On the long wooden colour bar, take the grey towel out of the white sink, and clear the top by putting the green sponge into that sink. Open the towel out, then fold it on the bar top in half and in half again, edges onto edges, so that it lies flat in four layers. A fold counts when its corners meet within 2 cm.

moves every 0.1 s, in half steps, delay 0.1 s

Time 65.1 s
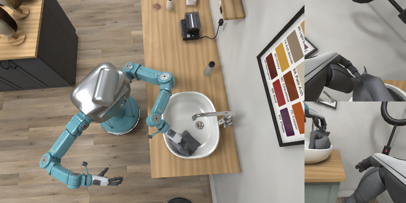C572 R430805235549581533582469453096t515488623i521606624m504606625e327810253 L528781276546584471432555549000t519452621i521439623m504455625e511773370

L448434498480518475500m501511493e496480514
L445430498480518475500
L442430501480518475500
L446434500480518475500
L452438500482518476500
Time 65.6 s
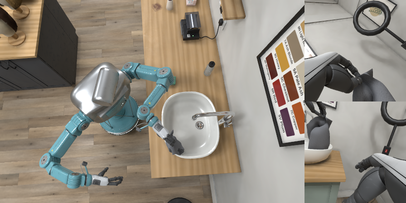C572 R429805235549581533582469453096t515488623i521606624m504606625e327810253 L513761275557564448456577546000t519452621i521439623m504455625e510767374

L455444500483516478500e495486510
L463456501487512482500e495486510
L475468499491508487500e496490504
L486482499
L494494500499502499500
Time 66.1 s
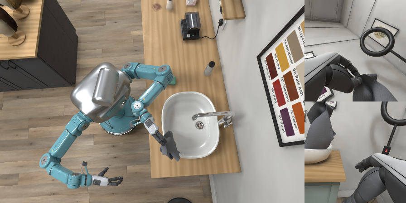C572 R429805235549581533582469453096t515488623i521606624m504606625e327810253 L503748275560546434475588540000t519452621i521439623m504455625e509764376

hold
L503502500
hold
hold
hold
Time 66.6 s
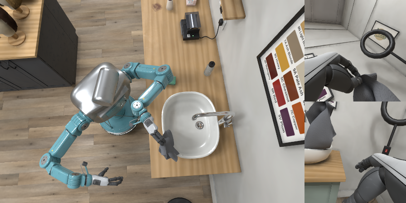C572 R429805235549581533582469453096t515488623i521606624m504606625e327810253 L502746275559544433477589539000t519452621i521439623m504455625e509764376

hold
R500498500
R499492501 L499492501499500499500e505512490
R499478501e497476503 L497478503e507522481
R497466503e493452507 L496464504e504520478
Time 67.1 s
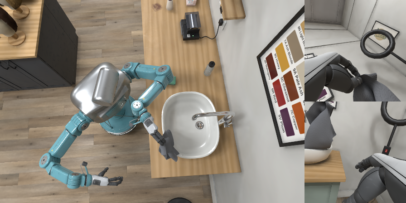C572 R429805235549581533582469453096t515488623i521606624m504606625e327809253 L502746275559544433478589539000t519452621i521439623m504455625e509765376

R497454503e481416514 L497454503e500510476
R496446501499500499500e473380524 L497444503e491500478
R497454500e480396520 L500454503e491496484
R503462500e491414514 L503460500e491492490
R503458497e494420511 L501460499499500499500e488486492
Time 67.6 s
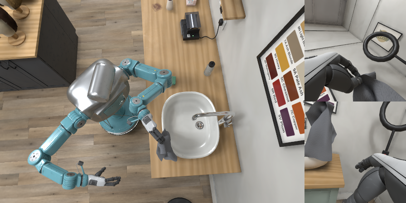C572 R428793235549581532582468453096t515488623i521606624m504606625e322787257 L501733276560544433478590539000t519452621i521439623m504455625e508767370

R500452500e497420511 L497454500e485482492
R500456500e498428510 L500456500e485480492
R501462499e498440507 L501462499e486480494
R500460500e500442506 L501460499e486480494
R500454500e500440506 L501456499e482480492
